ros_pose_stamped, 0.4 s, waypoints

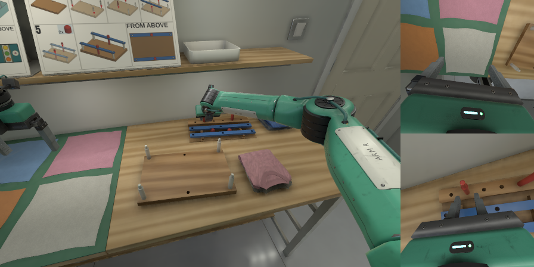R 863 -123 63, 62 0 -78, 0 -100 0, 34. L 528 403 220, 0 0 -100, 1 -100 0, 110. Base. Head -7 38. Camera 141 -9 532, 78 -9 -61, -12 -99 0
right_pose: {position: {x: 0.8634, y: -0.1230, z: 0.0626}, orientation: {x: -0.944, y: 0.001, z: -0.330, w: 0.001}}
right_gripper: {position: 0.0335}
left_pose: {position: {x: 0.5284, y: 0.4033, z: 0.2205}, orientation: {x: 1.000, y: 0.003, z: 0.001, w: 0.002}}
left_gripper: {position: 0.1100}
base: {forward: 0.0000, left: 0.0000, turn_left: 0.000}
head: {pan: -0.118, tilt: 0.658}

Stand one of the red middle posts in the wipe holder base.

right_pose: {position: {x: 0.8941, y: -0.1222, z: 0.0501}, orientation: {x: -0.944, y: -0.005, z: -0.331, w: -0.001}}
left_pose: {position: {x: 0.5288, y: 0.4030, z: 0.2209}, orientation: {x: 1.000, y: 0.001, z: 0.000, w: 0.000}}
